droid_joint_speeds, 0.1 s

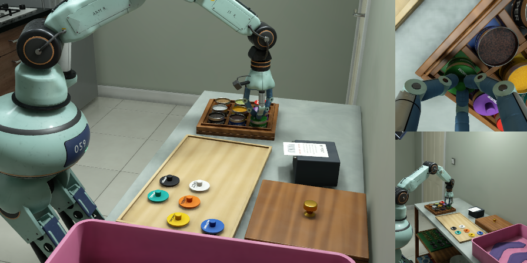R joints -24 49 70 -4 53 -83, 555 260 865, 1 0 -100, -34 94 0, 10, tips 0 -13 146, 10 7 146, -11 9 146. Torso joints 271. Base. Camera 764 -1198 1484, -25 87 -42, 96 27 0

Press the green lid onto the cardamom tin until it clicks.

[0.00, 0.01, -0.02, 0.00, 0.01, 0.00, 0.92, 0.000, -0.033, 0.011, 0.032, 0.016, 0.011, -0.036, 0.021, 0.011, 0.001, 0.000, 0.000, 0.00]
